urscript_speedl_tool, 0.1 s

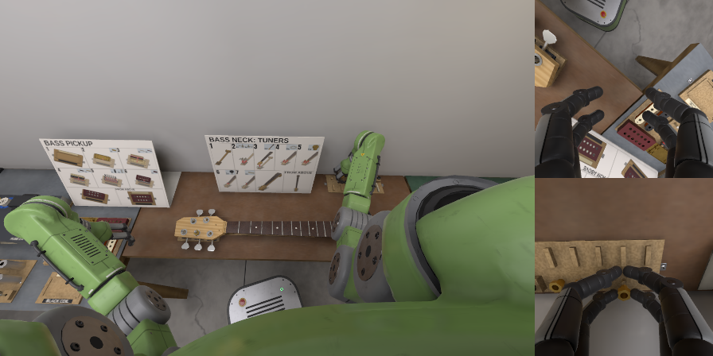R 345 738 475, 0 100 8, -100 0 1, 0, tips 18 -9 145, 18 7 144, -18 16 146, -18 -16 146. L -492 651 156, 0 100 0, -78 0 -63, 55, tips 19 36 147, 18 -36 147, -18 -36 147, -18 35 147. Base. Head -16 57. Camera 786, 0 84 54, 100 0 0

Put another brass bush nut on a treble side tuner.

speedl(in_tool([0.075, 0.090, -0.152, -0.06, -0.02, 0.28]), a=5) # right
rq_move(254) # right
set_thumb([0.000, 0.000, 0.000]) # right
set_index([0.000, -0.024, -0.001]) # right
set_middle([0.000, -0.010, -0.010]) # right
set_ring([0.000, 0.012, 0.004]) # right
speedl(in_tool([0.000, -0.004, -0.001, 0.00, 0.00, 0.00]), a=5) # left
rq_move(143) # left
set_thumb([0.000, 0.000, 0.000]) # left
set_index([0.000, 0.000, 0.000]) # left
set_middle([0.000, 0.000, 0.000]) # left
set_ring([0.000, 0.000, 0.000]) # left
set_base([0.000, 0.000, 0.00])
set_head([0.00, 0.00])
